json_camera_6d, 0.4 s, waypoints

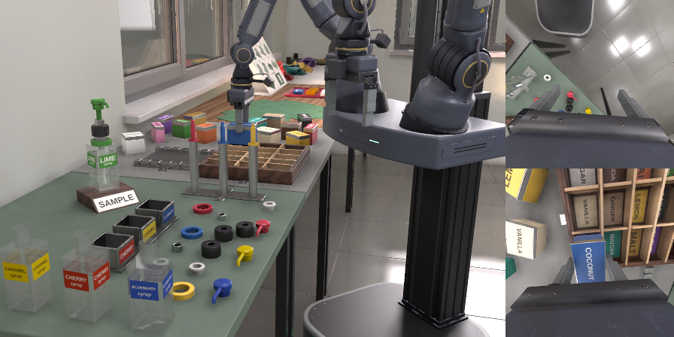R -33 -133 1786, 0 96 29, -26 28 -92, 57. L 195 -110 1162, 0 96 29, 49 26 -84, 110. Base. Camera 495, 0 -96 -29
{"right": {"position": [-0.033, -0.133, 1.786], "rotation": [0.964, 0.078, -0.253, -0.265, 0.279, -0.923], "gripper": 0.057}, "left": {"position": [0.195, -0.110, 1.162], "rotation": [0.874, -0.146, 0.464, 0.486, 0.255, -0.836], "gripper": 0.110}, "base": [0.000, 0.000, 0.000]}

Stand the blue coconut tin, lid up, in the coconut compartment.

{"right": {"position": [-0.032, -0.106, 1.795], "rotation": [0.964, 0.078, -0.253, -0.265, 0.279, -0.923], "gripper": 0.051}, "left": {"position": [0.195, -0.110, 1.162], "rotation": [0.874, -0.145, 0.464, 0.486, 0.256, -0.836], "gripper": 0.110}, "base": [0.000, 0.000, 0.000]}
